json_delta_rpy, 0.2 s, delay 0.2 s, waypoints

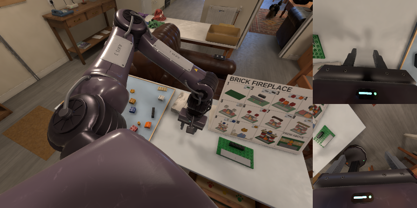R 472 -303 352, 3 -1 -100, -9 -100 1, 110. L 402 217 68, 0 0 -100, -45 89 0, 46. Base. Head 54 50. Camera 101 62 633, 37 51 -77, 81 -59 0

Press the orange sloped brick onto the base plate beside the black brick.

{"right": {"position": {"x": -0.1, "y": 0.0, "z": 0.1}}, "left": {"position": {"x": -29.8, "y": 38.3, "z": 0.2}, "rotation": {"roll": -0.2, "pitch": -0.1, "yaw": -17.4}}, "base": {"forward": -0.3, "left": 0.0, "turn_left": 0.0}, "head": {"pan": -0.1, "tilt": 0.0}}
